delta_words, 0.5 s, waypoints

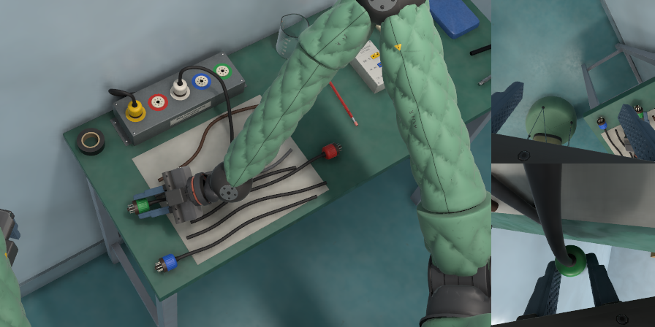R -102 1384 575, -88 46 -10, 31 40 -86, 30. L -304 1106 343, 0 100 0, 22 0 98, 110. Camera 1424, 8 89 44, 100 -9 0

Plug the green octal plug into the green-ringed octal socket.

R right 31 up 83 away 66 tipaway 6 ccw 12 tipright 15 close 30 L right 1 up 1 near 1
